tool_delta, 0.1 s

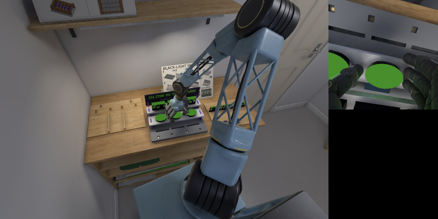R 93 819 633, -2 100 0, -92 -2 -38, 81, tips 0 -52 176, 30 47 178, 0 52 179, -30 53 178. Base. Camera 1781, 0 77 64, 100 0 0

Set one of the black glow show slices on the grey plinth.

R500500491500500500498t500500500i500502500m500497500r500498500 B500500500
